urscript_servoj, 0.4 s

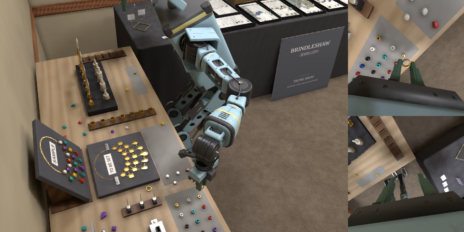R joints 157 69 -94 125 -59 107 -109, 346 -313 298, 1 0 -100, -18 -98 0, 61. L joints 121 110 -95 66 89 -88 -98, 181 812 77, -1 1 -100, -81 -59 0, 22. Torso joints 394. Base. Camera 432 1420 1033, -16 -71 -68, -98 21 2
servoj([2.7398, 1.2048, -1.6389, 2.1895, -1.0334, 1.8752, -1.8975]) # right
rq_move(113) # right
servoj([2.1126, 1.9142, -1.6621, 1.1471, 1.5581, -1.5272, -1.7056]) # left
rq_move(204) # left
set_torso([0.394])
set_base([0.000, 0.000, 0.0000])

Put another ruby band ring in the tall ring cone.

servoj([2.7482, 1.2027, -1.6332, 2.1846, -1.0259, 1.8822, -1.8963]) # right
servoj([2.0998, 1.9834, -1.4622, 1.5110, 1.5428, -1.7208, -1.3024]) # left
rq_move(255) # left
set_torso([0.391])
set_base([0.000, 0.000, -0.0002])
